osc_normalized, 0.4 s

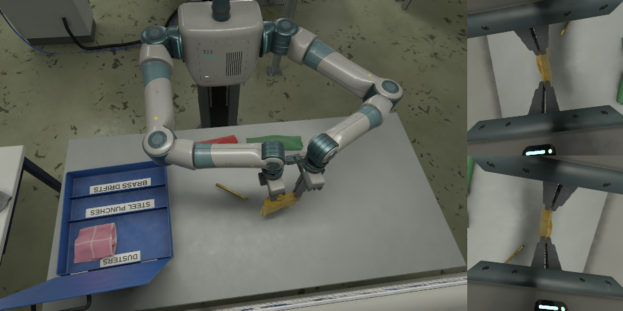R 640 128 1049, 18 13 -98, 98 6 19, 3. L 635 220 1049, 19 -11 -97, -98 -6 -19, 4. Base. Camera 953 -94 2045, -44 9 -89, 13 99 4

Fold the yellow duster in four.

[0.066, -0.386, 0.062, 0.003, -0.033, 0.001, 1.00, 0.062, -0.387, 0.063, -0.009, -0.029, -0.001, 1.00, 0.000, 0.000, 0.000]
